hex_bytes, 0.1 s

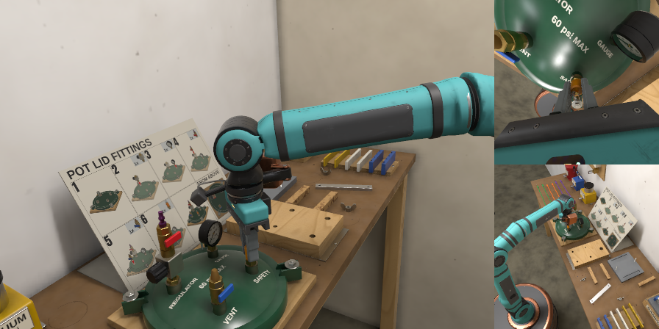R -30 444 648, 0 100 0, -35 0 94, 19. Camera 1429, -3 37 93, 100 8 0

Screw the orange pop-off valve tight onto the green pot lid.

800800800800800800B16
